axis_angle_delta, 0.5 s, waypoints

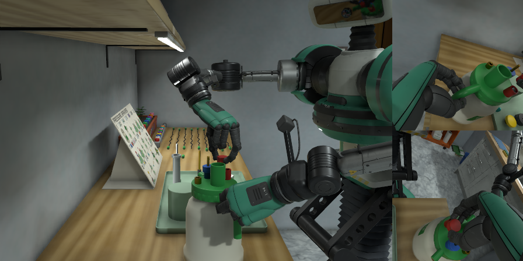R 418 70 246, -1 0 -100, -67 74 1, 19, tips 15 29 124, 24 63 126, 6 63 125, -11 43 56, -22 42 51. L 419 194 180, -5 -81 -58, -98 -6 16, 11, tips 15 -34 124, 25 -60 126, 6 -60 125, -10 -42 57, -22 -41 51. Base. Camera 622 859 474, -17 -96 -20, -98 17 1

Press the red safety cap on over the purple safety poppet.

right position: -0.9 0.5 -0.6; rotation: 0.64 -0.77 -0.05 10.1; gripper: 0.4; thumb: 0.1 1.4 -0.4; index: -0.1 -0.8 -0.3; middle: 0.0 -0.7 -0.3; ring: 0.0 0.0 0.0; little: 0.1 -0.1 0.1
left position: 0.0 -0.1 0.0; rotation: 0.09 0.06 -0.99 0.1; gripper: 0.0; thumb: 0.4 -3.1 -1.5; index: -0.4 1.8 -0.7; middle: -0.1 1.5 -0.7; ring: 0.0 0.0 -0.1; little: 0.0 0.0 0.0
base: 0.0 0.0 0.0
